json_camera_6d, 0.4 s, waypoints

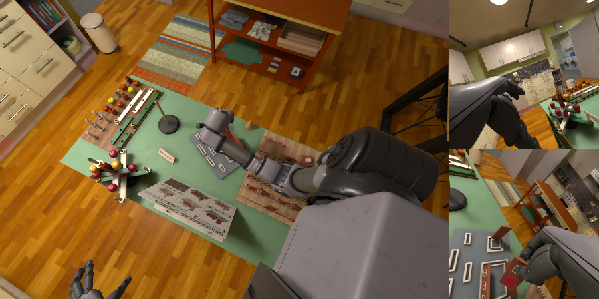R -6 -101 866, 13 48 87, 7 -88 48, 1, tips 15 37 124, 21 54 126, 5 53 125, -12 42 56, -28 40 51. L -324 346 517, -28 -17 95, 79 53 32, 96, tips 15 12 123, 26 -105 124, 5 -106 125, -16 -106 122, -40 -102 103. Base. Head -59 69. Camera 1001, 0 -36 -93
{"right": {"position": [-0.006, -0.101, 0.866], "rotation": [-0.989, 0.006, 0.146, 0.065, -0.876, 0.477], "gripper": 0.001, "thumb": [0.015, 0.037, 0.124], "index": [0.021, 0.054, 0.126], "middle": [0.005, 0.053, 0.125], "ring": [-0.012, 0.042, 0.056], "little": [-0.028, 0.040, 0.051]}, "left": {"position": [-0.324, 0.346, 0.517], "rotation": [0.551, -0.835, 0.016, 0.787, 0.525, 0.323], "gripper": 0.096, "thumb": [0.015, 0.012, 0.123], "index": [0.026, -0.105, 0.124], "middle": [0.005, -0.106, 0.125], "ring": [-0.016, -0.106, 0.122], "little": [-0.040, -0.102, 0.103]}, "base": [0.000, 0.000, 0.000], "head": [-1.023, 1.202]}

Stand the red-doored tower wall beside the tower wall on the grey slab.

{"right": {"position": [-0.037, -0.134, 0.910], "rotation": [-0.882, -0.417, 0.218, 0.467, -0.834, 0.295], "gripper": 0.000, "thumb": [0.017, 0.053, 0.118], "index": [0.020, 0.046, 0.122], "middle": [0.005, 0.045, 0.121], "ring": [-0.012, 0.042, 0.056], "little": [-0.027, 0.040, 0.051]}, "left": {"position": [-0.324, 0.346, 0.516], "rotation": [0.551, -0.835, 0.016, 0.787, 0.526, 0.323], "gripper": 0.096, "thumb": [0.015, 0.012, 0.123], "index": [0.026, -0.105, 0.124], "middle": [0.005, -0.106, 0.125], "ring": [-0.016, -0.106, 0.122], "little": [-0.040, -0.102, 0.103]}, "base": [0.000, 0.000, 0.000], "head": [-1.021, 1.201]}
